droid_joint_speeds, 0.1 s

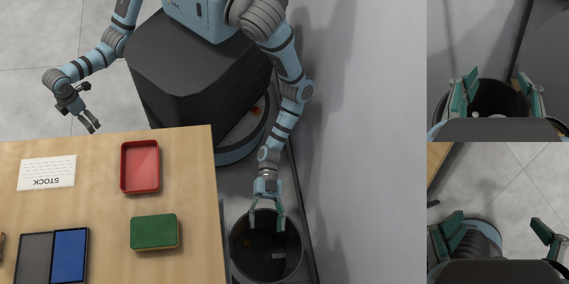R joints 31 0 75 0 -106 0, 454 -212 456, 0 0 -100, 0 -100 0, 120. L joints -19 25 71 71 40 -22, 343 511 451, 82 57 -5, 57 -80 18, 78. Torso joints 14. Camera 620 550 1554, -32 -29 -90, -64 77 -1

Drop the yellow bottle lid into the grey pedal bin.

[0.00, 0.00, -0.01, 0.00, 0.00, 0.00, 0.00, -0.23, -0.27, 0.04, -0.18, 0.69, -0.02, 0.05, 0.000]
